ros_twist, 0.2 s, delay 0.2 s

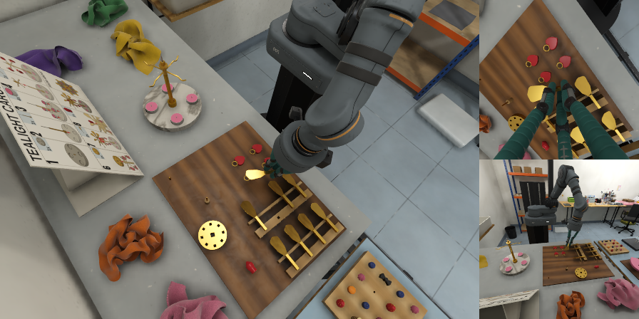R 412 237 78, 2 -20 -98, -100 -2 -2, 14. Base. Camera 709 362 700, -35 -29 -89, -75 66 8

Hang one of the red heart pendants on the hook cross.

twist: {linear: {x: 0.089, y: 0.129, z: 0.007}, angular: {x: 0.30, y: -0.07, z: -1.71}}
gripper: {position: 0.008}
cmd_vel: {linear: {x: 0.000, y: 0.000}, angular: {z: 0.00}}
